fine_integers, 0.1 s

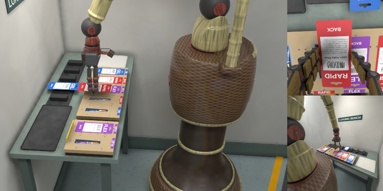R 545 105 80, 0 -1 -100, -4 -100 1, 64. Camera 339 1397 871, -1 -84 -54, -100 -1 3
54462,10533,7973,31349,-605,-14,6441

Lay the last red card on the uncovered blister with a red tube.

51925,13140,7221,31411,-607,-113,6332
